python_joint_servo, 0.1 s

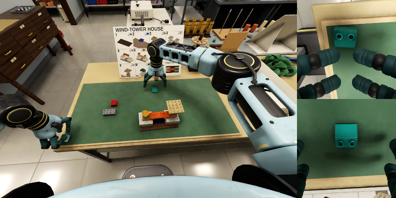R joints 90 10 -104 53 98 -79 -44, 588 -75 54, 0 0 -100, 7 100 0, 106, tips 19 -60 132, 19 61 132, -19 62 132, -19 -61 132. L joints 67 100 -81 137 82 -78 -146, 304 349 55, -1 0 -100, 100 -7 -1, 13, tips 19 14 109, 19 -15 109, -19 -14 109, -19 15 109. Torso joints 646. Base. Head -4 54. Camera 126 -3 536, 58 -4 -81, -7 -100 0
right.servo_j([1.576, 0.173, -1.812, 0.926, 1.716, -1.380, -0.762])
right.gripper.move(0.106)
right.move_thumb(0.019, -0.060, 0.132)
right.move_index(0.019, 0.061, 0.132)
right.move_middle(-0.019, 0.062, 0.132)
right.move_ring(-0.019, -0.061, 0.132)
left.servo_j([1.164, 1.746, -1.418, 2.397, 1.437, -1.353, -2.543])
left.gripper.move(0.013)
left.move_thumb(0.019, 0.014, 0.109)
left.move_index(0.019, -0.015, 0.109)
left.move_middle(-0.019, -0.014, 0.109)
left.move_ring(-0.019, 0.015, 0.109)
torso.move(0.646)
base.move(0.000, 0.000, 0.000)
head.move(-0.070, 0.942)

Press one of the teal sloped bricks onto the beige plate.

right.servo_j([1.572, 0.172, -1.812, 0.923, 1.715, -1.378, -0.763])
right.gripper.move(0.088)
right.move_thumb(0.019, -0.049, 0.131)
right.move_index(0.019, 0.051, 0.131)
right.move_middle(-0.019, 0.051, 0.131)
right.move_ring(-0.019, -0.051, 0.131)
left.gripper.move(0.012)
left.move_index(0.019, -0.014, 0.109)
left.move_middle(-0.019, -0.015, 0.109)
left.move_ring(-0.019, 0.014, 0.109)
